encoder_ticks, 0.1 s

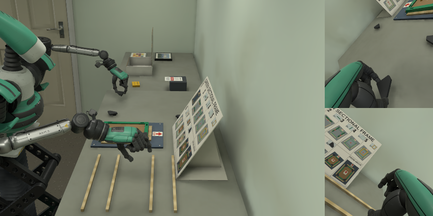R joints 86 86 -75 119 49 -39 48, 571 -329 163, 47 4 -88, 88 7 47, 35, tips 15 12 124, 15 81 125, 7 43 74, -10 40 66, -22 39 59. L joints 74 108 -75 104 114 -48 -32, 410 504 54, 0 0 -100, -94 35 0, 23, tips 15 -20 124, 14 -71 126, 6 -44 64, -9 -41 58, -21 -40 52. Torso joints 231. Base. Camera 638 -1287 760, 0 91 -41, 100 0 2
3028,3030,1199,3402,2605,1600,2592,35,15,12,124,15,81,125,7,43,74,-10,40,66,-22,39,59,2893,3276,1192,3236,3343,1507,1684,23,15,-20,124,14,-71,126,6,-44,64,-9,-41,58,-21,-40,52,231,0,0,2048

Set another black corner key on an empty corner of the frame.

3028,3029,1198,3401,2605,1600,2591,35,15,12,125,15,81,125,7,44,74,-10,40,66,-21,40,59,2876,3259,1259,3299,3254,1495,1846,8,16,-38,120,17,-53,121,6,-45,62,-10,-42,56,-21,-40,52,231,0,0,2048
